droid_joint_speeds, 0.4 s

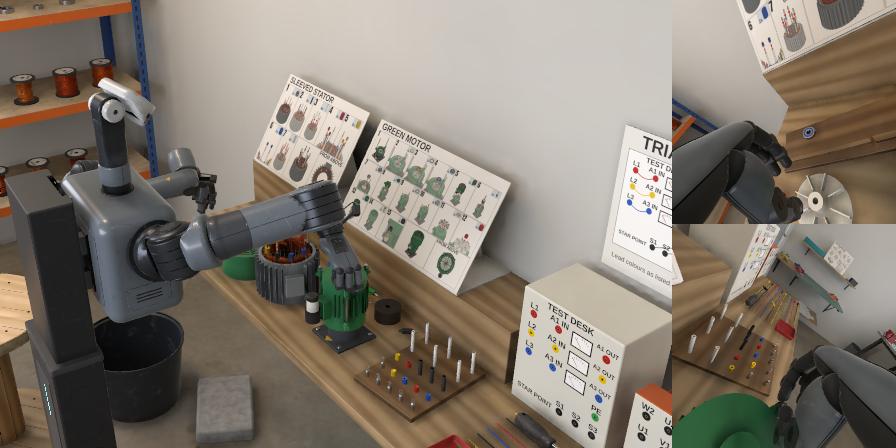R joints 102 51 -106 111 95 -99 171, 518 -173 183, -1 0 -100, -12 -99 0, 0, tips 16 34 107, 25 54 109, 6 44 73, -13 40 65. L joints -17 52 7 120 22 -79 61, 453 505 119, 0 0 -100, -70 -72 1, 36, tips 17 -20 123, 26 -73 125, 6 -73 125, -13 -40 67. Torso joints 661. Base. Camera -410 -1593 1292, 47 74 -48, 85 -53 0

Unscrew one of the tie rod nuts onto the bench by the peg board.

[0.00, 0.00, 0.00, 0.00, 0.00, 0.00, 0.00, 1.00, 0.003, 0.011, -0.005, -0.001, -0.012, -0.007, 0.000, 0.000, -0.007, 0.000, 0.000, -0.007, 0.00, 0.00, 0.00, 0.00, 0.00, 0.00, 0.00, 0.62, 0.000, 0.000, 0.000, 0.000, 0.000, 0.000, 0.000, 0.000, 0.000, 0.000, 0.000, 0.000, 0.000, 0.000, 0.000, 0.000]
